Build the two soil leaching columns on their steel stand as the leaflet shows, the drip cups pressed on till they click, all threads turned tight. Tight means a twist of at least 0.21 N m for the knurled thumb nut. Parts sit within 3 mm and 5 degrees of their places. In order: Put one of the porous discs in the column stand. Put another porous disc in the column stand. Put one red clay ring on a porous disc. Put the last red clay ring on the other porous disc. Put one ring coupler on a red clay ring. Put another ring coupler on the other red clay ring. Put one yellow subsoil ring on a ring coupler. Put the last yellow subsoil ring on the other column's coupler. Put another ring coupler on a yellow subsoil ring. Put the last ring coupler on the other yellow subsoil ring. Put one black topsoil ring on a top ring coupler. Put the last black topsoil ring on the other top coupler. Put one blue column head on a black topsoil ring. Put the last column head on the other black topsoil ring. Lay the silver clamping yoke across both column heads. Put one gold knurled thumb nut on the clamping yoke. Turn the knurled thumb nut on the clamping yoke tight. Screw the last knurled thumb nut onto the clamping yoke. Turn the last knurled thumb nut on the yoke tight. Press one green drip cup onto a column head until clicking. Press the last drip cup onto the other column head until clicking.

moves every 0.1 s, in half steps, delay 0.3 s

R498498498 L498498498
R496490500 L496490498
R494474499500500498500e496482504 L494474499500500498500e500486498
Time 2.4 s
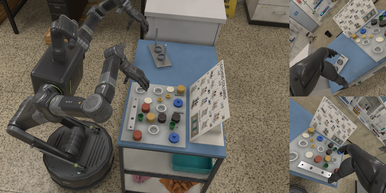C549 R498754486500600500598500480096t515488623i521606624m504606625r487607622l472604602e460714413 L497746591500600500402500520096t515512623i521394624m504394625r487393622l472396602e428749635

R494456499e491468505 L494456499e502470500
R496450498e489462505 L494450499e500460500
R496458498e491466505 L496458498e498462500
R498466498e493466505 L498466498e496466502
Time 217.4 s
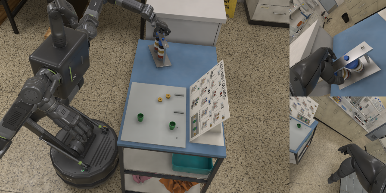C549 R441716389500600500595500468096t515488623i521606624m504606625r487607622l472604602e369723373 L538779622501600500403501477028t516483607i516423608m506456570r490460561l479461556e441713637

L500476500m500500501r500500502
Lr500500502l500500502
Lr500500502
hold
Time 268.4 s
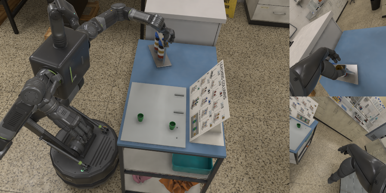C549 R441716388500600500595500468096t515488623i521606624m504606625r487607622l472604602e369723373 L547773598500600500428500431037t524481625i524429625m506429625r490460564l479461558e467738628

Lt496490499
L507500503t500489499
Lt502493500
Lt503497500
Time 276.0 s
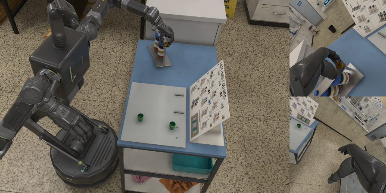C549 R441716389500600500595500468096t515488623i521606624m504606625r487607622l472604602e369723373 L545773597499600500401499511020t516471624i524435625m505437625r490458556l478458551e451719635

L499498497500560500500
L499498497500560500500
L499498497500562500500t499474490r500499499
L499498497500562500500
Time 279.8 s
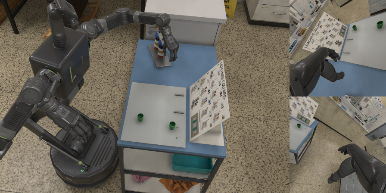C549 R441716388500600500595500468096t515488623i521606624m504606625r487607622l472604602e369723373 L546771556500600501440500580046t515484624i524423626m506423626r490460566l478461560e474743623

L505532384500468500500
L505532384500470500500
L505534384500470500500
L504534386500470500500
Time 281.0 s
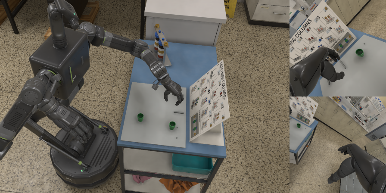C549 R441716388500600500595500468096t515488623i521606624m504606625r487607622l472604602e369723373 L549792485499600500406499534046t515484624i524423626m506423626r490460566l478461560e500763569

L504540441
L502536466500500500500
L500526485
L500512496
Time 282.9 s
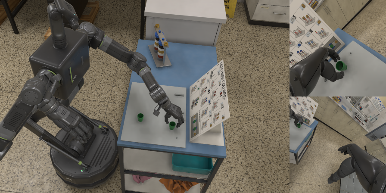C549 R441716388500600500595500468096t515488623i521606624m504606625r487607622l472604602e369723373 L551809463500600500404500528042t515482624i524425626m506425626r490460566l478461560e498768544

L499498502t500498500i500503500m500503500
Lt500495500i500505500m500505500
Li500505500m500505500
Lt500496500i500505500m500505500
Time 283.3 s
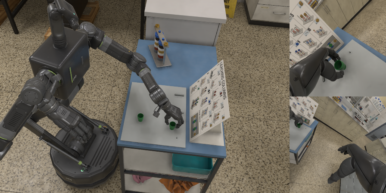C549 R441716388500600500595500468096t515488623i521606624m504606625r487607622l472604602e369723373 L551811463500600500404500528039t515480624i524426626m506426625r490460566l479461560e497769544

Lt500499500i500501500m500501500
Lt500493499i500503499m500503499r500500498l500500499
Lt501487497i499505499m500505498r500500497l500500497
Lt501485496i499506498m500506497l501500497
Lt501485496i499508498m500508497r500500497
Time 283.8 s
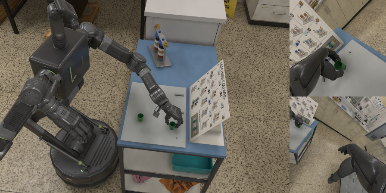C549 R441716388500600500595500468096t515488623i521606624m504606625r487607622l472604602e369723373 L551811463500600500404500528031t515477625i524431626m506431626r490460566l479461560e497769544

Lt501486497r500500497l501499497
hold
Lr500500497l500500498
Lr500500497l500500498
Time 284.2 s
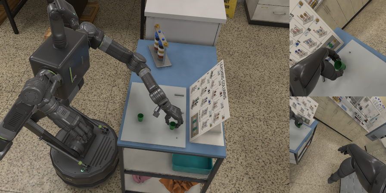C549 R441716388500600500595500468096t515488623i521606624m504606625r487607622l472604602e369723373 L551811463500600500404500528029t515475624i524431625m506431625r490460563l479461557e497769544

hold
L499488502r500499498l500499498
L498472504
L497456521e513482521
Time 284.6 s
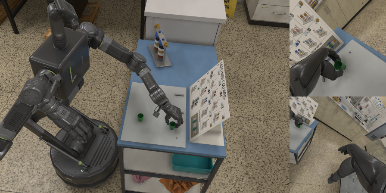C549 R441716388500600500595500468096t515488623i521606624m504606625r487607622l472604602e369723373 L551811463500600500404500528029t515476624i524432625m507432625r490460560l479460554e497769544

L494450550500498500500r499499499l500499499
L490446577500496500500
L486448597500494500500
L483450608500492500500m499507498r500499499
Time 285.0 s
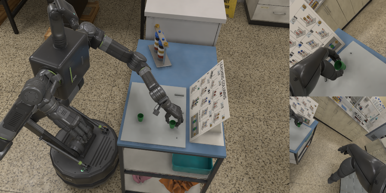C549 R441716388500600500595500468096t515488623i521606624m504606625r487607622l472604602e369723373 L550807464500600500404500528029t515476624i524432625m507432625r490459558l479459552e498767545

L483454613499492502500
L482454615499490502500e494484598
L484454615501488503500
L484454615502488501500
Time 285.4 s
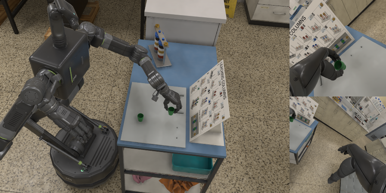C549 R441716388500600500595500468096t515488623i521606624m504606625r487607622l472604602e369723373 L548797482501600500403501524029t515476624i524432625m506432625r490458557l478458551e500766562

L484454615501488503500
L484454615499486502500
L486456616500486500500
L486458616502486501500
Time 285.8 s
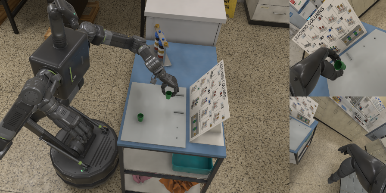C549 R441716388500600500595500468096t515488623i521606624m504606625r487607622l472604602e369723373 L545788504501600500401501517029t515476624i524432625m506432625r490458556l478458551e497763581

L486458616501486503500e461458588
L487458614499486502500e453454587
L488458617500484500500e445450585
L488460617500486500500
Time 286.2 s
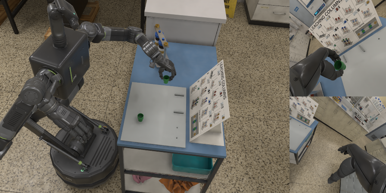C549 R441716388500600500595500468096t515488623i521606624m504606625r487607622l472604602e369723373 L542779527501600500400501507029t515476624i524432625m506432625r490458556l478458551e491758599

L489464615502486501500
L491466616502486501500
L490466618499486502500
L492470619499486502500
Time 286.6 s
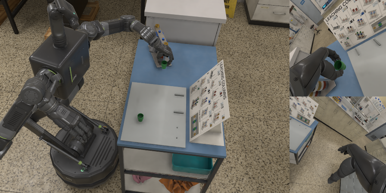C549 R441716388500600500595500468096t515488623i521606624m504606625r487607622l472604602e369723373 L539771550501600500400501497029t515476624i524432625m506432625r490458556l478458551e480748617

L492472619502486501500
L494474618502488501500
L493478619500490500500e409408523
L495482620500490500500
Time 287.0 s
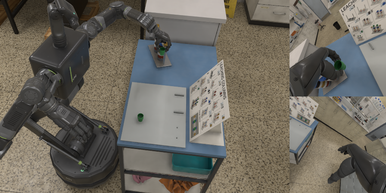C549 R441716388500600500595500468096t515488623i521606624m504606625r487607622l472604602e369723373 L537765574500600500401500488029t515476624i524432625m506432625r490458556l478458551e463733631

L497486621500490500500
L500492620500492500500
L501498618500494500500
L502504610
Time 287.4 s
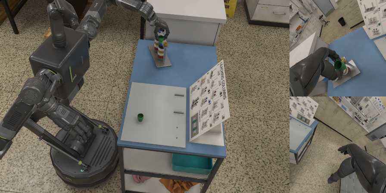C549 R441716389500600500595500468096t515488623i521606624m504606625r487607622l472604602e369724373 L535760598500600500402500480029t515476624i524432625m506432625r490458556l478458551e445715636

L503512593
L504516570
L504520545
L503516523
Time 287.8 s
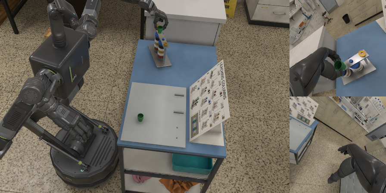C549 R441716389500600500595500468096t515488623i521606624m504606625r487607622l472604602e369723373 L535760622500600500403500476029t515476624i524432625m506432625r490458556l478458551e435708637

hold
L502500501
hold
hold
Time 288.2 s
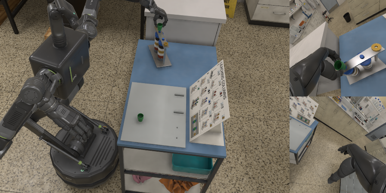C549 R441716389500600500595500468096t515488623i521606624m504606625r487607622l472604602e369723373 L535763633500600500403500476029t515476624i524432625m506432625r490458556l478458551e434708637

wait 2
L502500495
L503500493
hold
L503500497
hold
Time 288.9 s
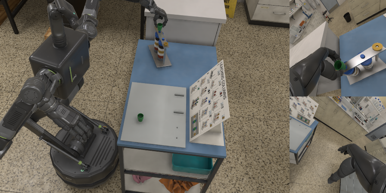C549 R441716389500600500595500468096t515488623i521606624m504606625r487607622l472604602e369723373 L535764633500600500403500476029t515476624i524432625m506432625r490458556l478458551e434708637

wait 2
L503500499
L503504499
L503508499
L503512499
L501512498
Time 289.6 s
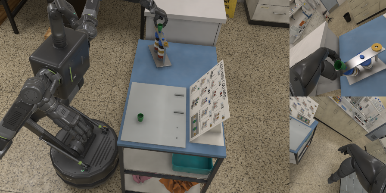C549 R441716389500600500595500468096t515488623i521606624m504606625r487607622l472604602e369723373 L536764632500600500403500476029t515476624i524432625m506432625r490458556l478458551e435708637

L501510498
L501506498
L503506497
hold
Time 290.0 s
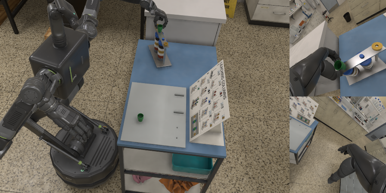C549 R441716389500600500595500468096t515488623i521606624m504606625r487607622l472604602e369723373 L536766632500600500403500476029t515476624i524432625m506432625r490458556l478458551e435709637

L503502499
L501500498
hold
hold
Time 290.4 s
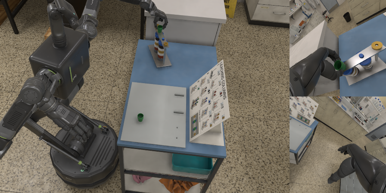C549 R441716389500600500595500468096t515488623i521606624m504606625r487607622l472604602e369723373 L536767632500600500403500476029t515476624i524432625m506432625r490458556l478458551e435709637

L503500499
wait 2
L503508499t502482495i498509498m501508498r500499500
L501514498t503473491i498514496m500512496
L501520498500500500500t503471490i498515496m500513496
L501524498
L503526499
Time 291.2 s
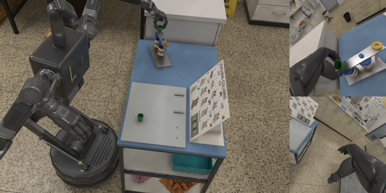C549 R441716389500600500595500468096t515488623i521606624m504606625r487607622l472604602e369723373 L536767632500600500403500476029t515475624i524432625m506432625r490458556l478458551e435709637

L503530499
Lt503473491m500514495r500500499
L500526500
L500516500
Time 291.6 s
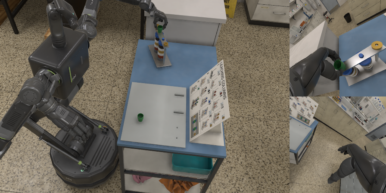C549 R440716388500600500595500468096t515488623i521606624m504606625r487607622l472604602e369723373 L536768632501600500403501475027t515474624i524432625m506432625r490457556l478458551e435709637

L500506500
L500498500
L500490500
L501490498
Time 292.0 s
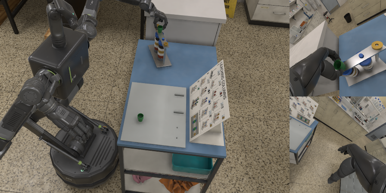C549 R441716388500600500595500468096t515488623i521606624m504606625r487607622l472604602e369723373 L536768632501600500403501475027t515474624i524432625m506432625r490457556l478458551e435709637

hold
hold
Lt502474491i498513496m499513495
hold
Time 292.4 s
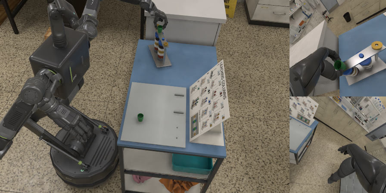C549 R441716389500600500595500468096t515488623i521606624m504606625r487607622l472604602e369724373 L536768632500600500403500476028t515475624i524432625m507432625r490457556l478458551e435708637

L501498498t502475492
hold
hold
hold
hold
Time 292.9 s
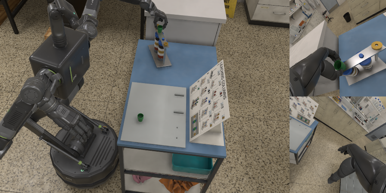C549 R441715389500600500595500468096t515488623i521606624m504606625r487607622l472604602e369723373 L536768632500600500403500476028t515475624i524432625m506432625r490457556l478458551e435708637

hold
L501498498
hold
Lt502482495i499509498m500509497
Lt500495499i500503499m500503499
Lt500501500i500499500m500499500
Lt500501500i500498500
Lt500501500i500498500m500498500
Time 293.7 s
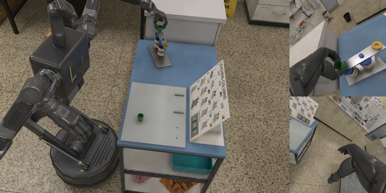C549 R441716389500600500595500468096t515488623i521606624m504606625r487607622l472604602e369723373 L536768632500600500403500476028t515475624i524432625m506432625r490457556l478458551e435708637

Lt500502500i500498500m500498500
Lt500503500i500497500m500496500
Lt500503500m500497500r500500501
Lr500503503l500500503
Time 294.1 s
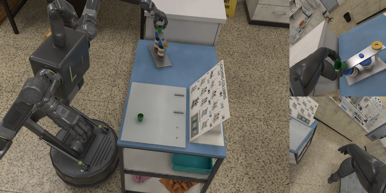C549 R441716389500600500595500468096t515488623i521606624m504606625r487607622l472604602e369723373 L536767632500600500403500476032t515478624i524430625m506430625r490457556l478458551e435708637

Lt501500500i499499500r500502506l500501503
L503496499t500502500i499497500m500498500r500501504l501502506
L503478497t500502500r500500503l500501503
L502460490t500503500i500497500m501497500r500500502l500500503
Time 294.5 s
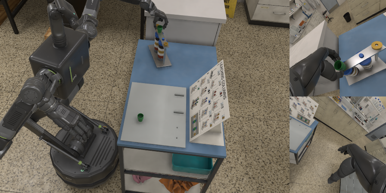C549 R441716389500600500595500468096t515488623i521606624m504606625r487607622l472604602e369723373 L536767632500600500403500476038t515480624i524427625m506427625r490458557l478458552e435708637

L499458462i500498500r500500502l500500502
L496472429500502500500m500498500r500500502
L493492401500506500500r500500502
L492506385500510500500r500500502l500500501
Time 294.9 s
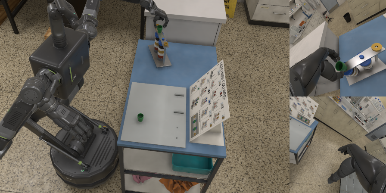C549 R441716389500600500595500468096t515488623i521606624m504606625r487607622l472604602e369723373 L536764632500600500403500476043t515482624i524424625m506424625r490460562l478460557e435708637

L489518381499512502500r500500502
L485522380500514500500l501501501
L482526383500516500500
L478530381500516500500
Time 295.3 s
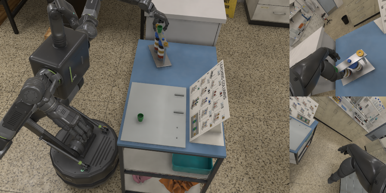C549 R441716389500600500595500468096t515488623i521606624m504606625r487607622l472604602e369723373 L534761615500600500402500479045t515483624i524423625m506423625r490460565l478460559e436708636

L477532383499516502500
L478534386499518502500
L478534386499520502500
L476536385500520500500
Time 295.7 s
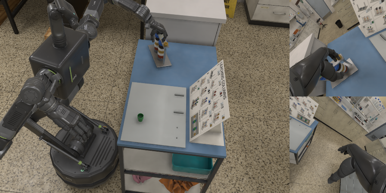C549 R441716389500600500595500468096t515488623i521606624m504606625r487607622l472604602e369723373 L530766591500600500401500489046t515483624i524423625m506423625r490460566l479461560e443713636

L476534387500520500500
L476536387500520500500
L476536385500520500500e581596444
L476534387500518500500
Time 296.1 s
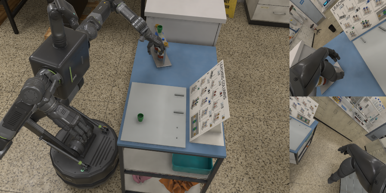C549 R441716389500600500595500468096t515488623i521606624m504606625r487607622l472604602e369723373 L525773568500600500400500502046t515483624i524423625m506423625r490460566l479461560e457727634

L477534387500518500500
L476534387499518502500
L476534387499518502500
L476534387500518500500
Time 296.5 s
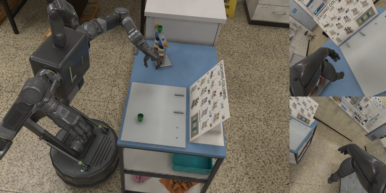C549 R441716388500600500595500468096t515488623i521606624m504606625r487607622l472604602e369724373 L520780545500600501401500516046t515483624i524423625m506423625r490460566l479461560e473746623

L476536387500518500500
L476534387498516499500
L477532387498514499500e532540396
L476532387500512500500e527534394
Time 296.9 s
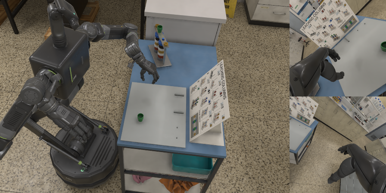C549 R441716388500600500595500468096t515488623i521606624m504606625r487607622l472604602e369723373 L515787522500600500404500528046t515483624i524423625m506423625r490460566l479461560e486762604

L477534389500508500500e518530394
L476534396498506499500e509530399
L478536410e501526413
L483534429
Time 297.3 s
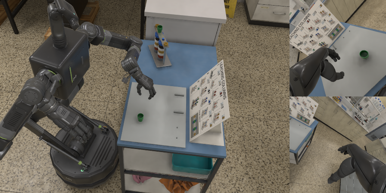C549 R441716388500600500595500468096t515488623i521606624m504606625r487607622l472604602e369724373 L511794498500600501407500537046t515483624i524423625m506423625r490460566l479461560e493771583

L490530454
L493526475
L498516490
hold
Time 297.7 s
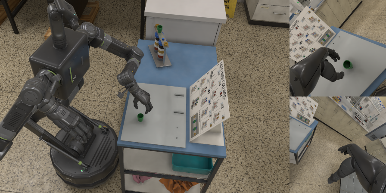C549 R441716388500600500595500468096t515488623i521606624m504606625r487607622l472604602e369723373 L506801479500600500408500540046t515483624i524423625m506423625r490460566l479461560e493776565

hold
hold
hold
L500498504
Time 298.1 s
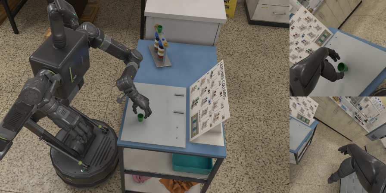C549 R441716388500600500595500468096t515488623i521606624m504606625r487607622l472604602e369723373 L506805476500600500408500540046t515483624i524423625m506423625r490460566l479461560e492778562

L499498506
L499498506
hold
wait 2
L499512502
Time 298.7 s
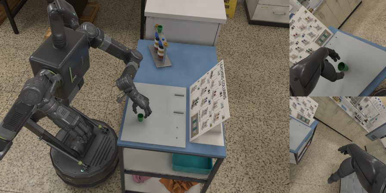C549 R441716388500600500595500468096t515488623i521606624m504606625r487607622l472604602e369723373 L505805476500600500408500540046t515483624i524423625m506423625r490460566l479461560e492778563

L500526500t500497500i500503500m500503500
L499532502t500496500i500502500m500502500
L499526502t500498500m500502500
L501514503t500496500i500502500m500502500
Lt500501500i500501500m500501500
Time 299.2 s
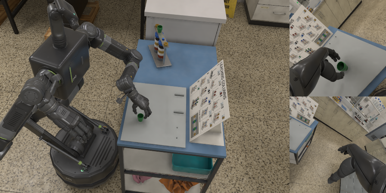C549 R441716388500600500595500468096t515488623i521606624m504606625r487607622l472604602e369723373 L505808476500600500408500540045t515483624i524423625m506423625r490460566l479461560e491779563

Lt500501500
Lt500498500i500502500m500503500
Lt500495500i500505500m500505500
Lm500505500
